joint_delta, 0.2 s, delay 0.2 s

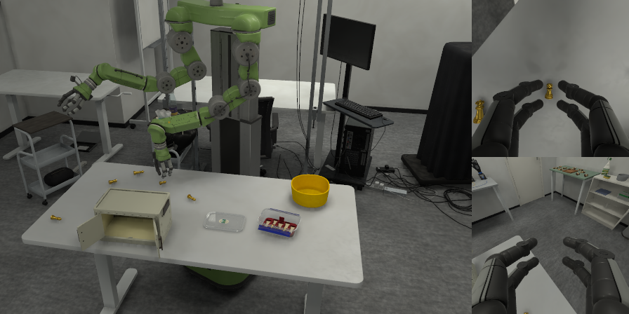R joints 36 -26 84 54 41 -69 85, 599 -474 403, 82 -20 -54, -24 -97 0, 40, tips 18 -28 147, 18 28 146, -18 28 147, -18 -28 146. L joints -47 -6 51 35 32 -99 -32, 355 -104 60, -5 2 -100, 32 95 0, 23, tips 18 19 147, 18 -20 147, -18 -19 147, -18 19 147. Torso joints 828. Base. Camera 1671 1272 1130, -72 -51 -46, -58 82 0

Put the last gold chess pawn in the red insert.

R500500500500500500500501t500500500i500500500m500500500r500500500 L497517460494479547467499t500500500i500500500m500500500r500500500 B500500500
